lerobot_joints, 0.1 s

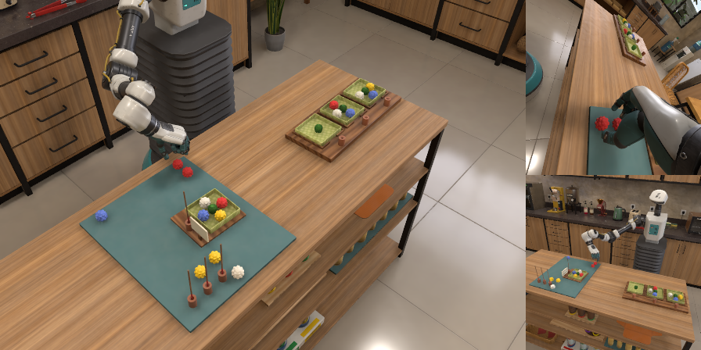R joints 46 45 74 75 -104 -63, 522 -450 66, 1 0 -100, 44 90 0, 28, tips 15 17 125, 15 77 126, 7 43 74, -10 40 66, -22 39 59. Torso joints 256. Base. Camera 1502 -1061 1095, -50 50 -71, 71 70 0
{"j1.pos": 45.9, "j2.pos": 44.9, "j3.pos": 73.8, "j4.pos": 74.8, "j5.pos": -103.6, "j6.pos": -63.3, "grip.pos": 29, "thumb_x.pos": 15.0, "thumb_y.pos": 17.2, "thumb_z.pos": 124.6, "index_x.pos": 15.4, "index_y.pos": 76.8, "index_z.pos": 125.6, "middle_x.pos": 6.6, "middle_y.pos": 43.3, "middle_z.pos": 74.5, "ring_x.pos": -9.7, "ring_y.pos": 40.3, "ring_z.pos": 65.8, "little_x.pos": -21.7, "little_y.pos": 39.2, "little_z.pos": 59.2, "t1.pos": 255.8, "forward.pos": 0.0, "left.pos": 0.0, "turn_left.pos": 0.0}

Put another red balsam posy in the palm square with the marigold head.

{"j1.pos": 45.9, "j2.pos": 44.7, "j3.pos": 73.6, "j4.pos": 74.5, "j5.pos": -103.5, "j6.pos": -63.6, "grip.pos": 29, "thumb_x.pos": 15.1, "thumb_y.pos": 17.3, "thumb_z.pos": 124.6, "index_x.pos": 15.4, "index_y.pos": 77.2, "index_z.pos": 124.8, "middle_x.pos": 6.6, "middle_y.pos": 43.3, "middle_z.pos": 73.7, "ring_x.pos": -9.7, "ring_y.pos": 40.4, "ring_z.pos": 65.7, "little_x.pos": -21.5, "little_y.pos": 39.2, "little_z.pos": 59.3, "t1.pos": 255.8, "forward.pos": 0.0, "left.pos": 0.0, "turn_left.pos": 0.0}
